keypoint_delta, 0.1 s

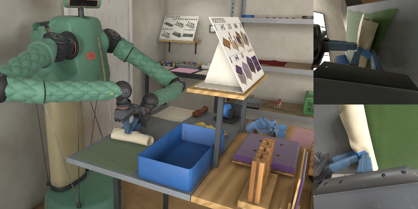R -131 533 1346, 9 98 15, -46 18 -87, 0. L -110 552 1389, -40 53 -75, 25 85 47, 28. Base. Camera 1385, 1 28 96, 100 -2 0

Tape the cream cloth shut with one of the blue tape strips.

R500503500503500504499501497 L499501499501499501503507504 B500500500
